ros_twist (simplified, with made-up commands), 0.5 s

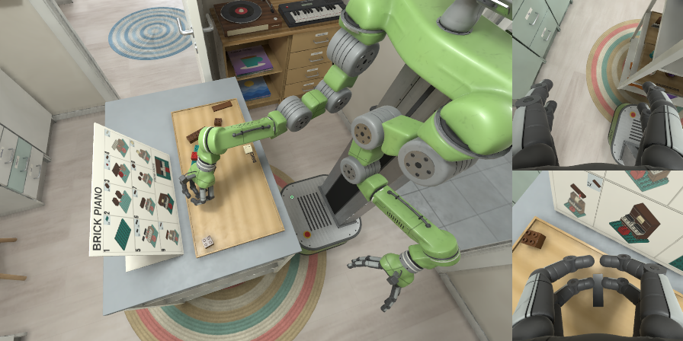R 658 -13 66, 48 27 -83, 50 -87 1, 6, tips 18 -11 131, 18 11 131, -18 13 131, -18 -13 131. L 168 421 -10, 52 16 -84, 27 -96 -1, 126, tips 18 74 147, 18 -74 147, -18 -74 147, -18 74 147. Base. Camera 542 343 835, -15 -46 -88, -96 30 1

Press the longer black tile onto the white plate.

right_twist: {linear: {x: -0.051, y: -0.133, z: 0.018}, angular: {x: -0.03, y: 0.03, z: 0.71}}
right_gripper: {position: 0.006}
right_thumb: {thumb_x: 0.000, thumb_y: 0.000, thumb_z: 0.000}
right_index: {index_x: 0.000, index_y: 0.000, index_z: 0.000}
right_middle: {middle_x: 0.000, middle_y: -0.002, middle_z: -0.002}
right_ring: {ring_x: 0.000, ring_y: 0.002, ring_z: -0.002}
left_twist: {linear: {x: 0.000, y: -0.001, z: 0.000}, angular: {x: 0.00, y: 0.00, z: 0.00}}
left_gripper: {position: 0.126}
left_thumb: {thumb_x: 0.000, thumb_y: 0.000, thumb_z: 0.000}
left_index: {index_x: 0.000, index_y: 0.000, index_z: 0.000}
left_middle: {middle_x: 0.000, middle_y: 0.000, middle_z: 0.000}
left_ring: {ring_x: 0.000, ring_y: 0.000, ring_z: 0.000}
cmd_vel: {linear: {x: 0.000, y: 0.000}, angular: {z: 0.000}}
